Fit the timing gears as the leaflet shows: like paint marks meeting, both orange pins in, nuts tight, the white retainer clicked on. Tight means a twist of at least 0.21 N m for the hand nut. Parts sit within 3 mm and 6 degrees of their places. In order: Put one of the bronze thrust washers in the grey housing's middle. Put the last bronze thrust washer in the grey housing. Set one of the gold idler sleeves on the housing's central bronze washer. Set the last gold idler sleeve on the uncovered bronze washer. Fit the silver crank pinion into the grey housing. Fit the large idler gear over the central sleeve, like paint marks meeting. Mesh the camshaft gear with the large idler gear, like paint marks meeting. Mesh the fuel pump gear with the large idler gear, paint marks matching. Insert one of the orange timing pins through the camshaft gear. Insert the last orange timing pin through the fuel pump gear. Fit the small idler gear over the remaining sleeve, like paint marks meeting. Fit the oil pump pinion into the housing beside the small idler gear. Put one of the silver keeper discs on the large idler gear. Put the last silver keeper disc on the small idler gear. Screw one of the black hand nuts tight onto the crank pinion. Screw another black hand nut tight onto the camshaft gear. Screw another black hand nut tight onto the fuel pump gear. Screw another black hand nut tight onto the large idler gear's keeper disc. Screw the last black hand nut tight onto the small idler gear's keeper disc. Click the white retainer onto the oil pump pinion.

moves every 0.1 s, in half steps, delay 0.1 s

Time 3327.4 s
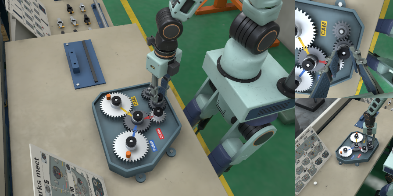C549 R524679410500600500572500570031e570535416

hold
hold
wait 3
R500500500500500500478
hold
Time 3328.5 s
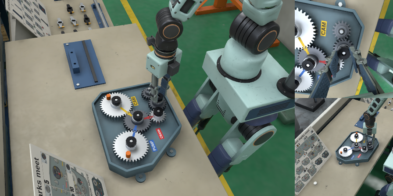C549 R524679410500600500572500570032e570535416

hold
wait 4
R500500500500500500515
R500500500500500500509
hold
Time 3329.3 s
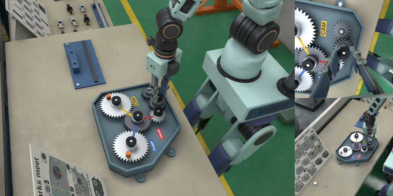C549 R524679410500600500572500570033e570535416

hold
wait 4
R500500500500500500478
hold
hold
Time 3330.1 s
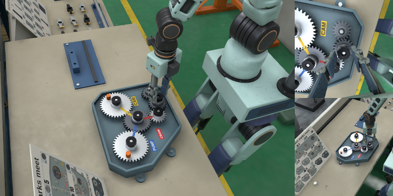C549 R524679410500600500572500570038e570535416

hold
hold
hold
hold
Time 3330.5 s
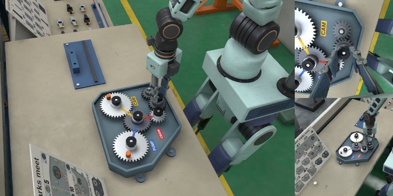C549 R524679410500600500572500570031e570535416

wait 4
R500500500500500500514
R500500500500500500509
hold
hold
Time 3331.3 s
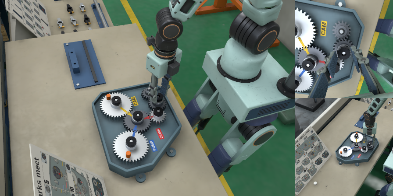C549 R524679410500600500572500570042e570535416

hold
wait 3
R500500500500500500478
hold
hold
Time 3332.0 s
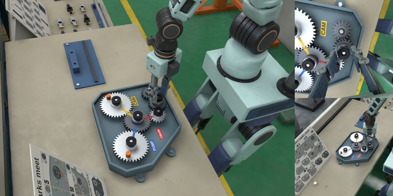C549 R524679410500600500572500570035e570535416

hold
hold
hold
hold
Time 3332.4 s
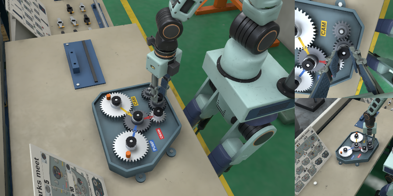C549 R524679410500600500572500570031e570535416

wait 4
R500500500500500500514
R500500500500500500509
hold
hold
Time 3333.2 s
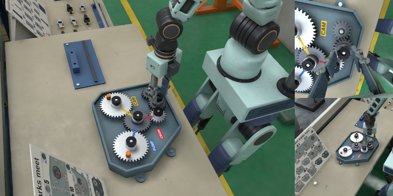C549 R524679410500600500572500570040e570535416

hold
hold
hold
hold
R500500500500500500478
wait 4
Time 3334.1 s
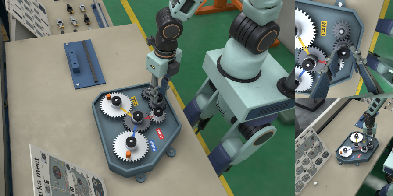C549 R524679410500600500572500570032e570535416

hold
hold
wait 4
R500500500500500500514
R500500500500500500509
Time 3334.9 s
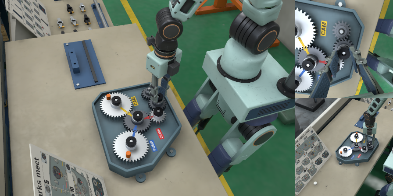C549 R524679410500600500572500570031e570535416

hold
hold
hold
hold
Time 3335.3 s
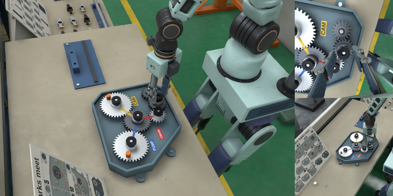C549 R524679410500600500572500570045e570535416

hold
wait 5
R500500500500500500478
hold
hold
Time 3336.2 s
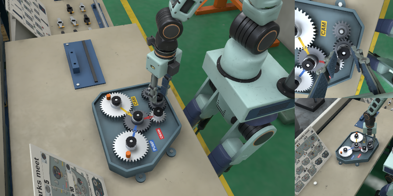C549 R524679410500600500572500570040e570535416

hold
hold
hold
hold
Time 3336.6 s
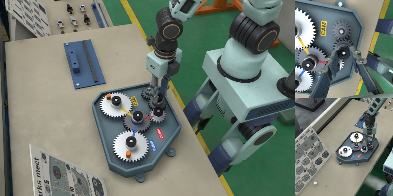C549 R524679410500600500572500570032e570535416

hold
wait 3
R500500500500500500515
R500500500500500500509
hold
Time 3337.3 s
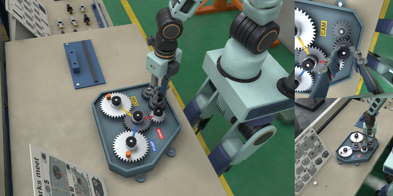C549 R524679410500600500572500570038e570535416

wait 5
R500500500500500500478
hold
hold
hold
hold
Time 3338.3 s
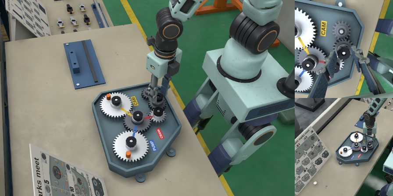C549 R524679410500600500572500570039e570535416

hold
hold
hold
hold
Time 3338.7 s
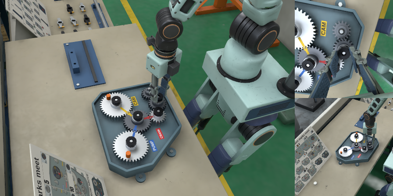C549 R524679410500600500572500570031e570535416

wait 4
R500500500500500500515
R500500500500500500509
hold
hold
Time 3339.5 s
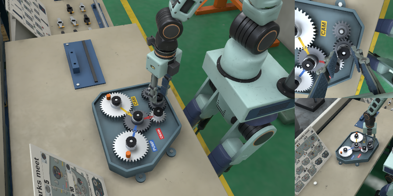C549 R524679410500600500572500570040e570535416

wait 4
R500500500500500500478
hold
hold
hold
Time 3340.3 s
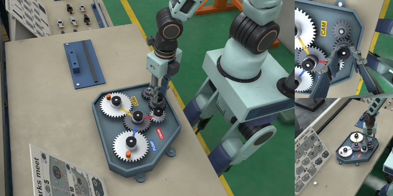C549 R524679410500600500572500570032e570535416

hold
hold
hold
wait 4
R500500500500500500515
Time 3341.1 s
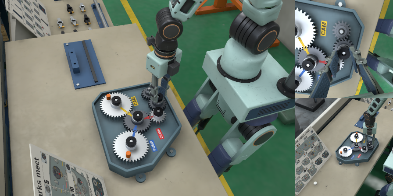C549 R524679410500600500572500570031e570535416

R500500500500500500509
hold
hold
hold
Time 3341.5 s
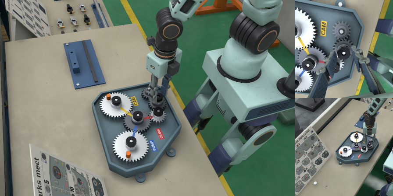C549 R524679410500600500572500570041e570535416

hold
hold
hold
R500500500500500500478
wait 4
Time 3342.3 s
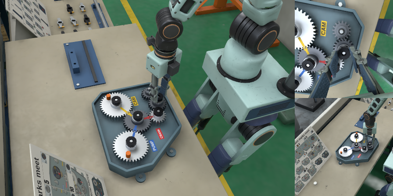C549 R524679410500600500572500570032e570535416

hold
hold
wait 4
R500500500500500500515
R500500500500500500509
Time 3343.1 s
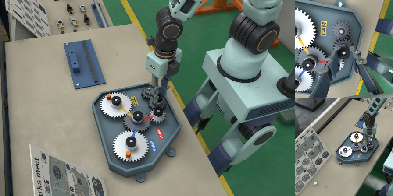C549 R524679410500600500572500570031e570535416

hold
hold
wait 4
R500500500500500500478
hold
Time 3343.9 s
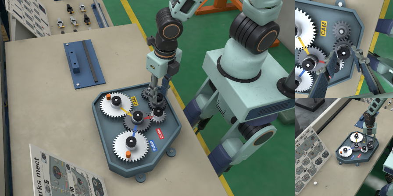C549 R524679410500600500572500570040e570535416

hold
hold
hold
hold
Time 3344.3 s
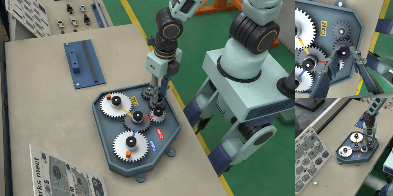C549 R524679410500600500572500570032e570535416

hold
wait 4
R500500500500500500515
R500500500500500500509
hold
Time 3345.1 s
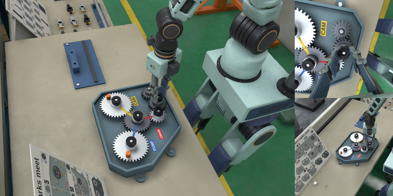C549 R524679410500600500572500570032e570535416

hold
hold
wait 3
R500500500500500500478
hold
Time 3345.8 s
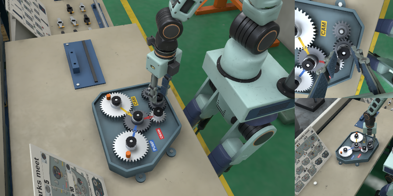C549 R524679410500600500572500570040e570535416

hold
hold
hold
hold
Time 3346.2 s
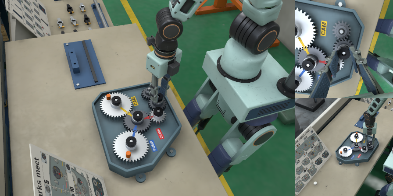C549 R524679410500600500572500570032e570535416

hold
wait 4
R500500500500500500515
R500500500500500500509
hold
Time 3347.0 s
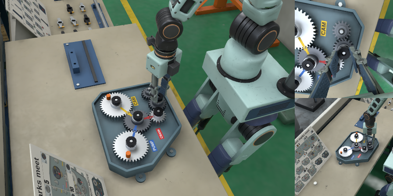C549 R524679410500600500572500570035e570535416

hold
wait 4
R500500500500500500478
hold
hold
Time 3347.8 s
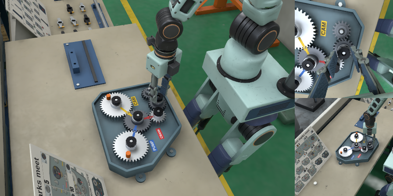C549 R524679410500600500572500570034e570535416

hold
hold
hold
hold
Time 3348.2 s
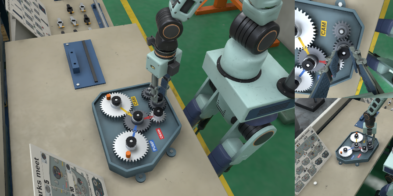C549 R524679410500600500572500570031e570535416

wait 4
R500500500500500500514
R500500500500500500509
hold
hold
hold
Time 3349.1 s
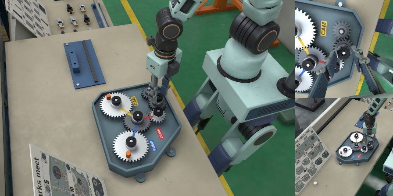C549 R524679410500600500572500570040e570535416

hold
hold
hold
R500500500500500500478
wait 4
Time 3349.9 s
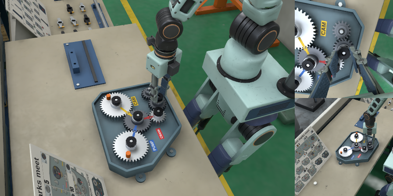C549 R524679410500600500572500570032e570535416

hold
hold
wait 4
R500500500500500500514
R500500500500500500509
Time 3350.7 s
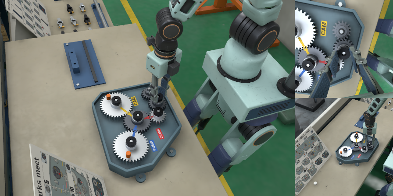C549 R524679410500600500572500570031e570535416

hold
hold
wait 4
R500500500500500500478
hold
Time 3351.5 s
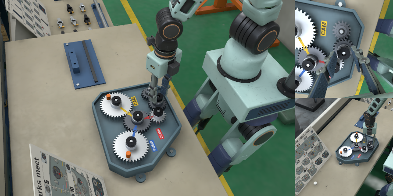C549 R524679410500600500572500570040e570535416

hold
hold
hold
hold
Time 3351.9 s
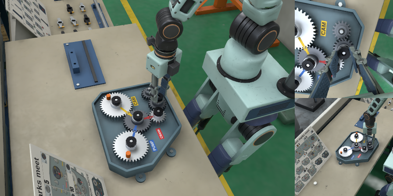C549 R524679410500600500572500570032e570535416

hold
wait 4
R500500500500500500514
R500500500500500500509
hold
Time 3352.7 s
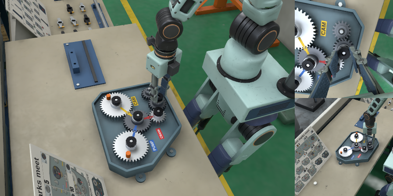C549 R524679410500600500572500570036e570535416

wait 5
R500500500500500500478
hold
hold
hold
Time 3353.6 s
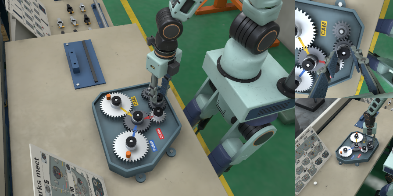C549 R524679410500600500572500570034e570535416

hold
hold
hold
hold
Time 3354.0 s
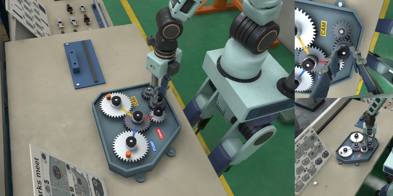C549 R524679410500600500572500570031e570535416

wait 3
R500500500500500500515
R500500500500500500509
hold
hold
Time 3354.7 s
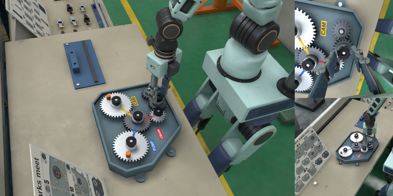C549 R524679410500600500572500570040e570535416

hold
hold
hold
hold
R500500500500500500478
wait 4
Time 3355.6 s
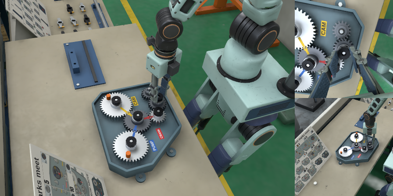C549 R524679410500600500572500570032e570535416

hold
hold
hold
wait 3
R500500500500500500515
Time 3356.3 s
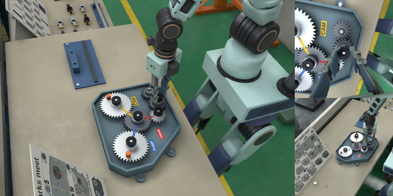C549 R524679410500600500572500570031e570535416

R500500500500500500509
hold
hold
hold
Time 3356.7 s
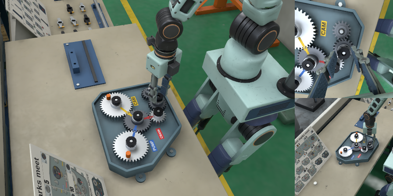C549 R524679410500600500572500570040e570535416

hold
hold
hold
R500500500500500500478
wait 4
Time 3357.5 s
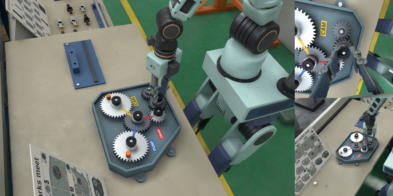C549 R524679410500600500572500570032e570535416

hold
hold
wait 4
R500500500500500500515
R500500500500500500509
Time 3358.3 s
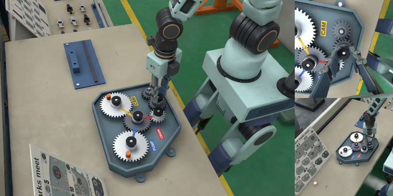C549 R524679410500600500572500570031e570535416

hold
hold
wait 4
R500500500500500500478
hold
